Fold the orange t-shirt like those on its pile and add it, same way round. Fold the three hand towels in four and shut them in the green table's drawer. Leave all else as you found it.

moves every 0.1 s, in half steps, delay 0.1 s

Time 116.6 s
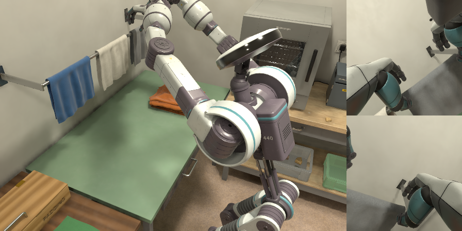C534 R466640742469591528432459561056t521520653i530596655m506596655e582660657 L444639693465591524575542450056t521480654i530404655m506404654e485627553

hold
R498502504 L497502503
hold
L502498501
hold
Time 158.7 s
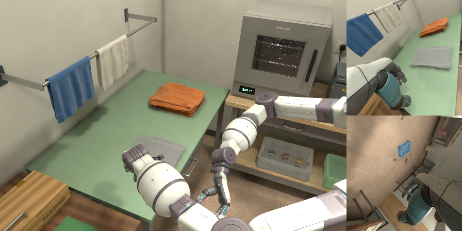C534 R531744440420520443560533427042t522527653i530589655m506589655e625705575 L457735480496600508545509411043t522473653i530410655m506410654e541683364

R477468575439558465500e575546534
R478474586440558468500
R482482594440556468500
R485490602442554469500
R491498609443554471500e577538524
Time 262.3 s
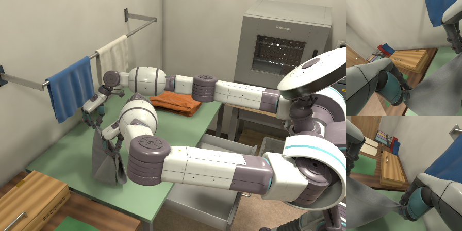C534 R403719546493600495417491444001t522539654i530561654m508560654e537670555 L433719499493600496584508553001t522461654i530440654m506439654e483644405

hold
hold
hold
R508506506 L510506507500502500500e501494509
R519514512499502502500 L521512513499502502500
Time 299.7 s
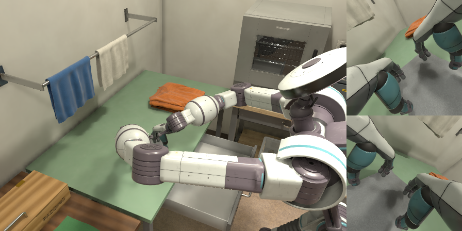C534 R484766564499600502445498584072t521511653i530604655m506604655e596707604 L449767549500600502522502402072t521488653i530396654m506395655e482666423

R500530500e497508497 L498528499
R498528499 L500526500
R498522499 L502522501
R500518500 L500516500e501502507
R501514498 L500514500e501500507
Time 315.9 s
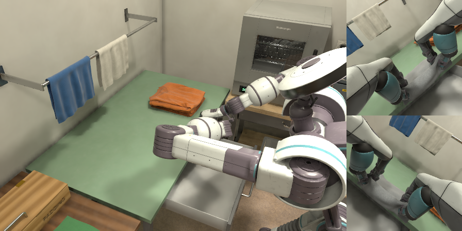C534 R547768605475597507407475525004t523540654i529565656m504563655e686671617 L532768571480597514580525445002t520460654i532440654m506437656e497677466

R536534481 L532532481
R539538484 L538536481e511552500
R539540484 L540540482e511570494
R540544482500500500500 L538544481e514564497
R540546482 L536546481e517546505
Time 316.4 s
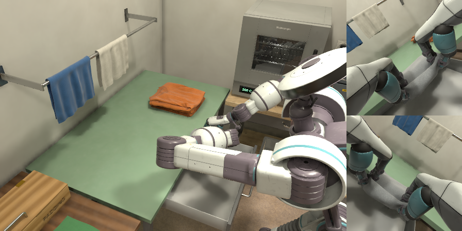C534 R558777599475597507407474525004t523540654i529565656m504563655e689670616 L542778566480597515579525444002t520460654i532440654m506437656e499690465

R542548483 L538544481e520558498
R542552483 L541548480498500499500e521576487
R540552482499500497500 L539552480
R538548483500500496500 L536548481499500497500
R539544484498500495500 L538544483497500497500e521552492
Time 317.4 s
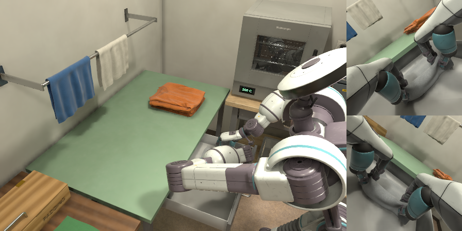C534 R579798590481598505405480525004t523540654i529565655m504563655e691672615 L563798556483598512581520444002t520460654i532440654m506437656e510719462

R535514484499500493500 L533514484495502496500e515530491
R530510487 L530510487497500497500e517536486
R524508489498500495500 L525508487497500497500e515534485
R515506495 L515504491e508520491
Rt502536486
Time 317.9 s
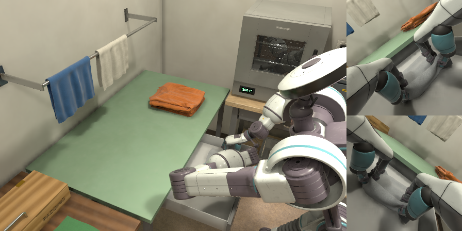C534 R586801586484599504405484525004t523539654i529564655m504563655e692670614 L571801553487599510581516444002t520460654i532440654m506437656e514727460

hold
R501500503
hold
Rt502535487i499476490 Lt505465487i497519491
R502502501501502498500t501525491i500486494m502497497 L500502500497500497500t504475491i498508496m500504496
R504502502500500496500t499506497i500509501m501513500 L501502498496500494500t502495497i499487501m500488498
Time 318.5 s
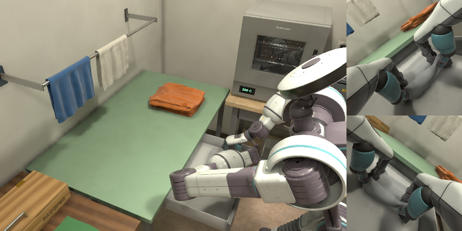C534 R587801586485599504404484525004t523539654i529564655m504563655e692670614 L572801552487599509581516443002t520460654i531440654m506437656e514728459

R504500500499500493500t498492499i500521500m501522501 L503502497496500494500t502509499i499477500m500481499
R506500496499500493500t497489499i499521499m501517499 L506502496496500494500t502514500i499477500m500484499
R509500495499500493500t498486500i499520497m501515499 L509502495496500494500t501515501i499481499m500485500
R511500494499500493500t499494500i500507499m500506499 L510500496t500507500i500493499m500493500
R514498493498500495500t500499500i501500500m500502500 L513498495497500497500t500501500i500500499
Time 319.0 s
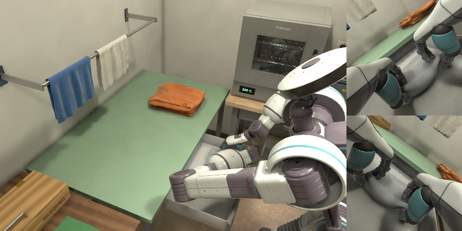C534 R589801585490599503404490526036t521530653i530587655m506585654e693669614 L573801551492600506582510443035t522470653i530413655m506416654e514729458

R517500492498500495500i500497501 L516498494496500494500i500502500
R517500492499500493500i500498500 L518498494496500494500e501500503
R517498492499500493500 L518498493496500494500t500496500i500499500
R517498492498500495500 L518498493496500494500t500492499i500502500m500502500
R519498491498500495500 L517498492495500496500t500489498i500505499m500503499
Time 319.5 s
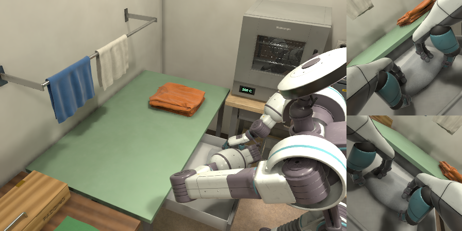C534 R592801584495600502404495526038t521529653i530587655m506587654e694667614 L577801550496600503582505443039t522472653i530412654m506413654e515730458

R517494492 L517494492m500503499
R514490493 L514490493t500496500i500503500m500502500
R510482496 L511482494t500501501i500500501
R505472498 L506472496t500503501i500499501e495488507
R500464500 L500462500m500502500e491482507
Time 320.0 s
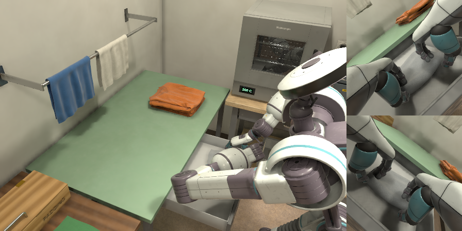C534 R597799581498600501403498526038t521529653i530587654m506587654e696664613 L582799548498600501582502443025t522461652i529416654m506416654e516731459

R494458504 L493454506e487478505
R487442505e523468488 L482438506t500508501i500498500m500497500e479470504
R479428508 L471422507500500500500e471460501
R467424512 L460418507i500498500e466456494
R459428515 L447422506e462454486
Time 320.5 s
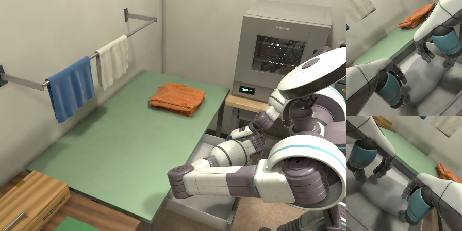C534 R595787582498600501403498526038t521529653i530587654m506587654e700655610 L579786548499600501582502443032t522467653i529415654m506415654e512724460

R453432515 L436432501e461454475
R447436512 L431440494e458454465
R440444507499504502500 L426448486501498503500e456458455
R433450504501506503500 L422454480e457460447
R429452503503506503500 L420458479501496503500e460460442
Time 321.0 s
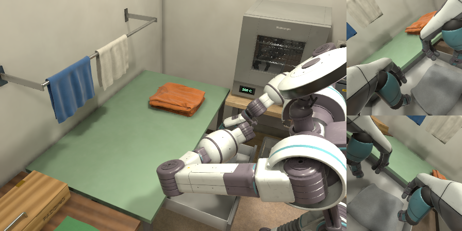C534 R583769586498600501404498526038t521529653i530587654m506587654e700652610 L564768548498600501582502443037t522471653i530413654m506413654e501712452

R430454501501506503500 L420460479e464462441
R439462500501506503500 L430466481501498503500e470468448
R452470501 L445472485e477474458
R467478501501502503500 L461480490502498501500e484480471
R478486501 L475486494e491486481
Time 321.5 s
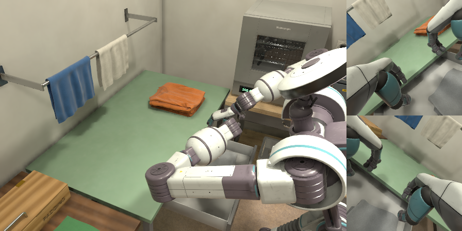C534 R565757586496600501405496532038t521529653i530587654m506587654e694661614 L543757542496600503583505445037t522471653i530413654m506413654e492703438

R489492500 L489494495
R496496500
hold
hold
hold
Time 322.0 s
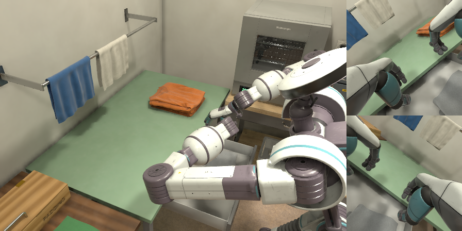C534 R562755586495600502405495532038t521529653i530587654m506587654e692663615 L539755541496600503584505446037t522471653i530413654m506413654e491701435

hold
R502500501
hold
L502500501
hold
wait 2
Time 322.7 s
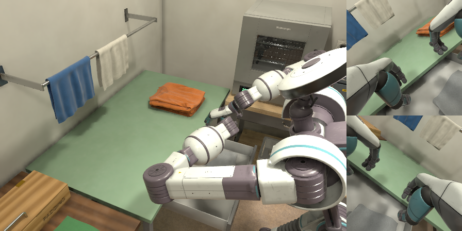C534 R562755586495600502405495532038t521529653i530587654m506587654e692663614 L539755542496600503584505446037t522471653i530413654m506413654e491701436

R500512504t500497500i500503500m500503500 L505512504t500503500i500497500m500497500
R502524510 L509522510498500499500i500496500m500496500
R503538514501496498500 L514536519
R504548517499494497500 L517546527498500499500
R504564521499494497500 L525560532499500497500t500501500e523532534
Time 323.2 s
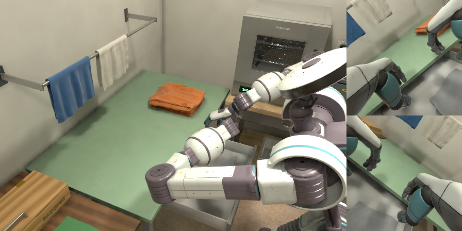C534 R562760588496600502405495530043t521526653i530590654m506590654e692664615 L542760544497600502584504446043t522473653i530410655m506410654e492704438

R504572526499494497500 L528568536499500497500e526534537
R504576528499494497500 L529572539499500497500e530538537
R504578526499494497500 L529574539499500497500e533540536
R500580520499494497500 L525576534499500497500e531540530
R496580514 L520578530500500496500e530540521
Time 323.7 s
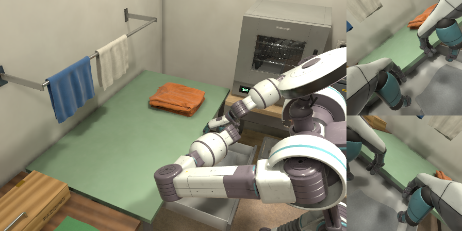C534 R564780595499600500403499525044t521526653i530590654m506590654e688670616 L549779554499600500584501446044t521474653i530409655m506409654e500714448

R494572508501500498500 L511574520e524536510
R493560506501500498500 L505564513501500498500e518528503
R497552503499500497500 L499554506e513524499
R494538504 L498542506e512518498
R494528504501500498500m499502501 L498530504501500498500
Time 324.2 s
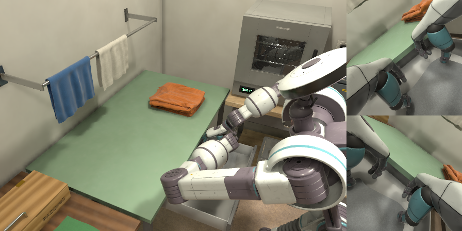C534 R563797597501600500403501524043t521526653i530590654m506588654e683681617 L551796558501600499584499446044t521474653i530409655m506409654e506722452

R495520502m499504501 L499520502
L499512502
R497502501
Rm500503500
hold
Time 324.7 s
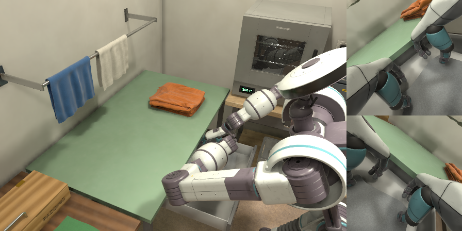C534 R562801597501600500403501524043t521526653i530590654m506589655e681684617 L551800559502600499584498446044t521474653i530409655m506409654e507725451

L500502500
R497506503 L498510499
R495514502 L497518501
R495520502m500503500 L497522503
R495520502 L496520505
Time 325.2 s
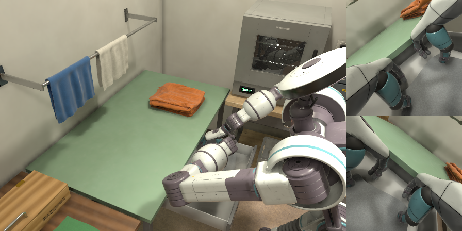C534 R562803597501600500403501524045t521526653i530590654m506591655e680686617 L551802559502600499584498446044t521474653i530409655m506409654e508726451

R496518500m500501500 L497518503498500499500
R497516501m500499500 L497516501e501500503
R499514502 L497514501
R499514502m500498500 L497514501
hold
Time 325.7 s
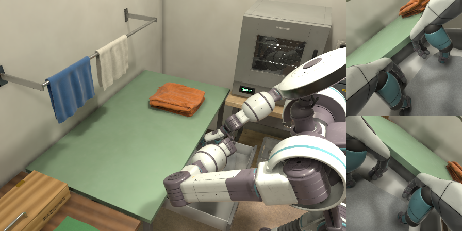C534 R561805597502600500403502524046t520525653i530590654m506592654e679688617 L551805559503600498584497446045t521475653i530409655m506409654e509726451

R499514502t502502501
Lt501499500
hold
Ri500499500m500498500 Lt501498500i500501500m500501500
R501512503t501505500i500496500m500495500 L497510501t501495500i500505500m500504500
R501510503t501506500m500495500 L497506501
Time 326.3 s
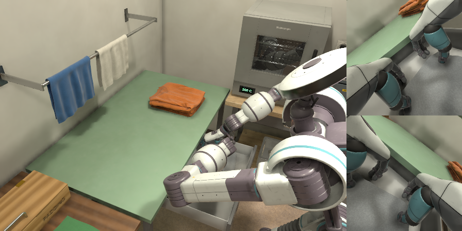C534 R561805597503600500403503524045t520525653i530590654m506590654e678688617 L551805559504600498584496446045t521475653i530410655m506410654e509726451

Ri500496500m500495500 Li500505500m500504500
R498510504t501505500i500496500m500495500 Lt501496500i500505500m500504500
Rt501505500i500496500m500495500 Lt501496500i500505500m500504500
Rt501505500i500496500m500495500 Lt501496500i500505500m500504500
Rt501506500i500496500m500495500 Lt501496500i500505500m500504500
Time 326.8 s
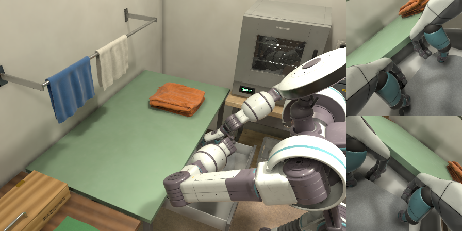C534 R561805597503600500403503524032t520529653i530583654m506581655e679688617 L551805559503600498584496446032t520471653i529418655m506417654e509726451

Rt501506500i500496500m500495500 Lt501496500i500505500m500504500
Rt501501500i500496500m500495500 Lt501496500i500505500m500504500
Ri500495500m500495500 Lt501496500i500505500m500504500
Ri500495500m500495500 Lt501496500i500505500m500504500
Ri500495500m500495500 Lt501495500i500506500m500504500
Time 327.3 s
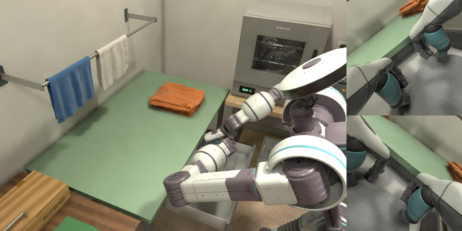C534 R561805597502600500403502524023t520532653i530576655m506574655e679688617 L551805560503600498584496446022t520467653i529426655m506423654e509726451

Ri500495500m500495500 Lt501499500i500506500m500504500
Ri500495500m500495500 Li500506500m500504500
Ri500494500m500494500 Li500507499m500504500
Ri500494500m500494500 Li500507499m500504500
Ri500494500m500494500 Li500507499m500504500
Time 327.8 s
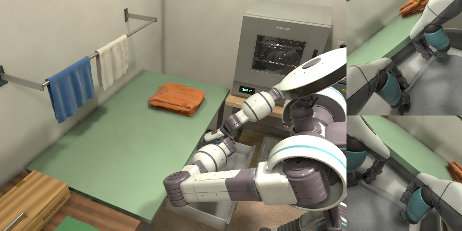C534 R561805597502600500403502524016t520531653i530569655m506566655e679688617 L551805560503600498584497446015t520467653i530434655m506429654e509726451

Ri500493499 Lm500505500
Rt502504500i500495499m500499499 Lm500505500
Rt502516497i500492496m500496497 Lm500505500
Rt504527493i499486494m501492496 Lm500505500
Rt504534489i499482491m501490495 Lt502493499i500504499m500502499
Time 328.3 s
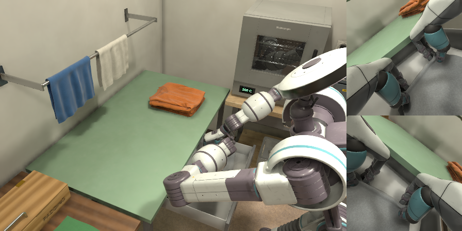C534 R561805597502600500403502524004t520536653i530561654m506560653e679688617 L551805560503600498584497446009t520467653i530439654m506435655e509726451

Lt503481496i499511496m500505497
Ri500481492 Lt504470491i499518492m501507495
Rt505528490 Lt504469490i499519491m501508496
Rt505529490i502480492
Rt505530490i501480491 Lt504470490m500507497
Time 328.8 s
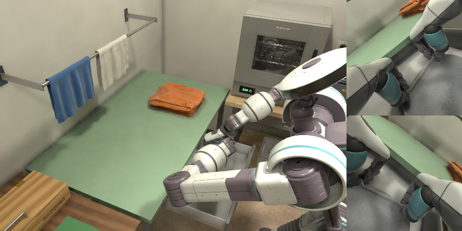C534 R561805597502600500403502524000t520540652i527561654m506557652e679688617 L551805560503600498584497446000t520461653i529440654m506440652e509726451

Ri501479491
Rt505530489 Lt504470489m500508496
Rt504530489 Lt504470489
hold
Lt504469489
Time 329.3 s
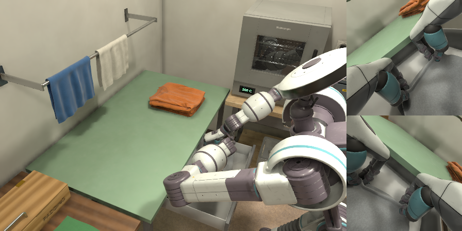C534 R561805597502600500403502524000t520541653i530560654m506557652e679688617 L551805560503600498584497446000t521460653i529439654m505441653e509726451

hold
R502504501 L498502499
R504492500 L500492500
R507480499 L504480500
R512468498500500500500 L510468498m502508497e492486503
R518460494 L516462494e493484506
R525456493 L523460492m502508496e495488507
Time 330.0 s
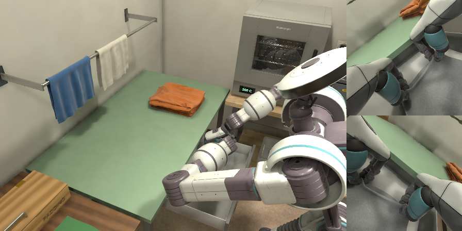C534 R562802597502600500403502524000t521541653i530560654m506557652e681685617 L551802560503600498584497446000t521460653i530439654m505441653e508725452

R533454490 L530460491e499492508
R539454490 L537458490e502492512
R544456488 L540460487e503494514
R547462485 L543466486e506498516
R546468485 L542474488e509502515
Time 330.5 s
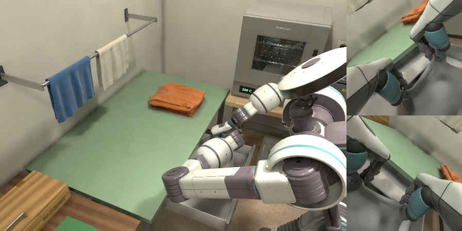C534 R570790595501600500403501524000t521541653i530560654m506557652e689672616 L559790557502600499584497446000t521460653i530439654m506442653e507722454

R540476489 L537480490e509502515
R527488492 L525492491e506504511
R512496497 L512498497
hold
hold
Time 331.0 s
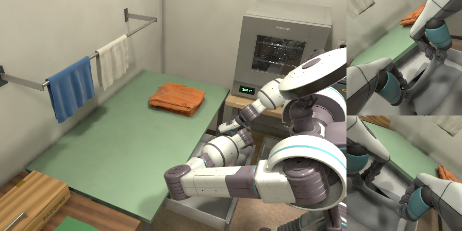C534 R580783591501600500403501524000t521541653i530560654m506557652e694662614 L568785554502600499584497446000t521460653i530439654m506442653e509723457

hold
hold
R503508499 L503508497
R502520496500498500500 L507516494
R495530496 L506526492500498500500
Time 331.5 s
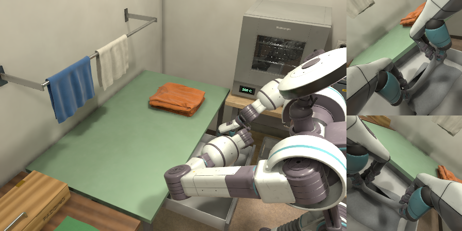C534 R580784591502600500403502524000t521541653i530560654m506557652e694662614 L568786554502600498584497446000t521460653i530439654m506442653e509723457

R486536496500496500500 L501532494500496500500
R477536499 L489536495500496500500e502510490
R472534504501498503500 L478532500
R468530504501498503500 L471528503500498500500
R467530506501498503500 L470526505
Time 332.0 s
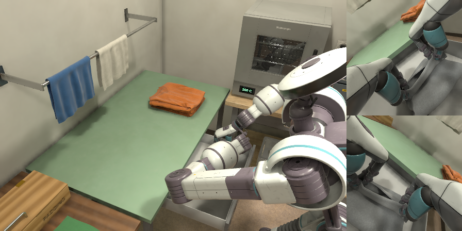C534 R575793591501600500402501522000t521541653i530560654m506557652e689671615 L566794553502600498585497448000t521460653i530439654m506441653e510726455

R466526507499498502500 L468524504500498500500
R466526507 L470522505
R471524507502498501500 L474520504502496501500e495498491
R478520506502498501500 L479518504
R485514505 L486512503
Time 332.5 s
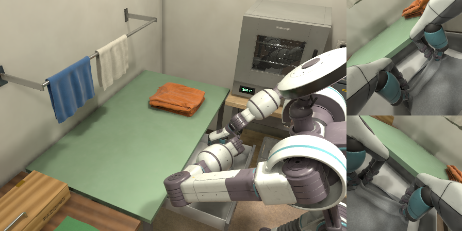C534 R566800593500600500402500520000t521541653i530560654m506557652e684681616 L558800555502600499586498450000t521460653i530439654m506441653e509727452

R490508502 L488508502
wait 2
R500500500
hold
R500500500500498500500
Ri498481491m501494497
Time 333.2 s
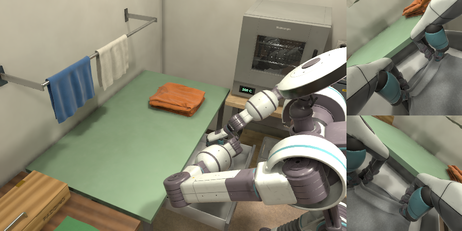C534 R564802593500600500402500520000t521541653i530560654m506557652e682684616 L556801555502600499587498450000t521460653i530439654m506441653e509727451

R497502501t503521493i499491496m500502499 Lt503478493i499511495m501500498
R495502502t501504498i500511501m500515501 L497500501t501495498i500490501m500486501
R493500501t501492501i499519501m500525503 L492500503t501507500i500481500m500477501
R493498501t501489501i499521500m500521501 L489500506t501511501i501479501m500480501
R490500502t500488502i499517499m500514501 L488500508i501483499m500486500
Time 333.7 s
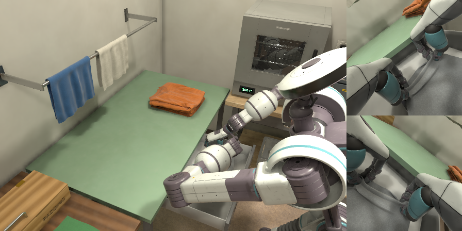C534 R564802593500600500402500519002t521544652i530567655m506566653e681684617 L556801555502600499587498450003t521457652i529434655m506433654e509727451

R488500502t500495500i500507499m500505500 L488500508i500493499m500495500
R488500502i500501499 L485500509t500501500i500499499
R488500502i500498500 L483500508i500501500
R488500502 L483500508
R491498501 L485498509e495490502
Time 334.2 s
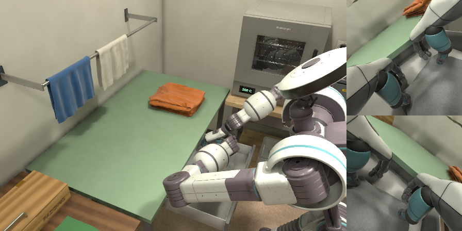C534 R561802594500600500402500519032t522532653i530584654m506584654e680686617 L552801557502600499587498450032t522468653i530415654m506416654e508726451

R497494501 L488496508e494488504
R500488500 L491492507
R502480501 L494488504
R503472499 L497478501
R504464500 L501468498
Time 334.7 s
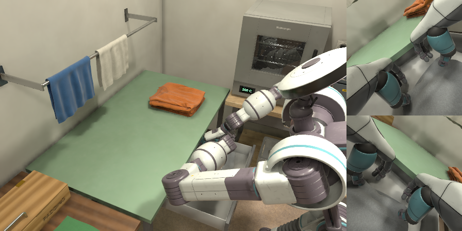C534 R560800594500600500402500519031t522532653i529583654m506583654e680685617 L549800559502600499587498450032t522468653i530416654m506416654e507724451

R506458501 L502458496e488482502
R505456498m500502500 L500450496e486476503
R504452495 L499442493498500499500e485474500
R504434495 L497424488e480466496
R505416493500502500500m500499500 L491404481500500500500e473456491
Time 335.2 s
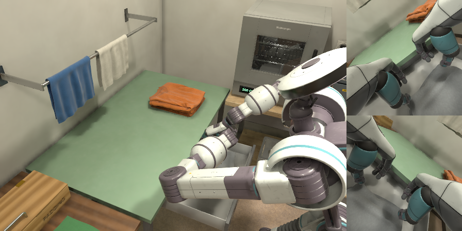C534 R561789594500600500402500519032t522532653i529583654m506584654e684678617 L549788558502600499587498450032t522468653i530416654m506416654e504719451

R499406491501504503500 L478400469502500505500e466450477
R497408486502508505500 L465408455504500510500e462450462
R490408483502514510500 L454416446506500511500e458450450
R486412481503518512500 L452420445508500512500e461450444
R484424482503516512500 L458432452506500511500e468454452
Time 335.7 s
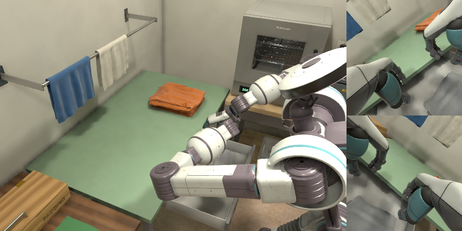C534 R561767591496600502403496523031t522532653i529583654m506583654e690666615 L543766550497600502586503450032t522468653i530416654m506416654e495707443

R487440486502512510500 L464444461504500510500e476462459
R492460492501510507500 L477464473501500507500e486474472
R495472496502506505500 L484476482500500504500
R496486498 L492488492
hold
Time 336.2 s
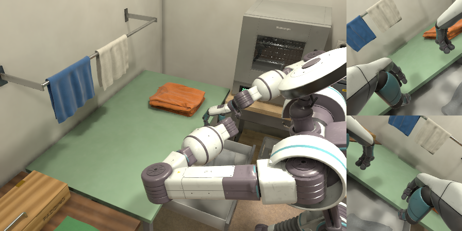C534 R557750588487599505407486535031t522532653i529583654m506583654e692663615 L533750540489599507586514450032t522468653i530416654m506416654e489698433

L500500500
hold
B501501500
B508505500
B519513499
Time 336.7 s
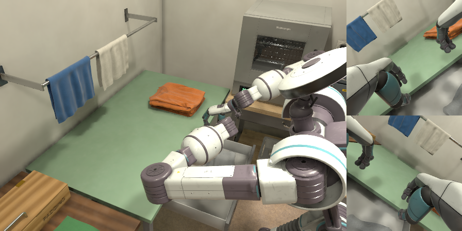C534 R557749588487599505407486535031t522532653i529583654m506583654e691663615 L533750539488599507586514450032t522468653i530416654m506416654e489698432

B530521499
B535524499
B533522499
B522515499
R510498502
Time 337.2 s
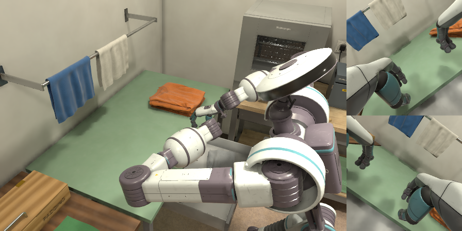C534 R539750585487599505407486535031t522532653i529583654m506583654e675663612 L515750536489599507586513450032t522468653i530416654m506416654e472698430

hold
hold
hold
hold
hold
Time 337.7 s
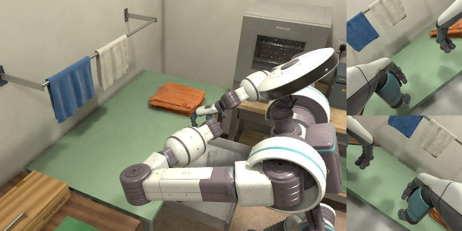C534 R539749585487599505408486536031t522532653i529583654m506583654e673663611 L515749537488599507585514450032t522468653i530416654m506416654e470698430

hold
hold
hold
hold
R489490500t500498500i500502500m500502500 L489490500t500502500i500499500m500499500
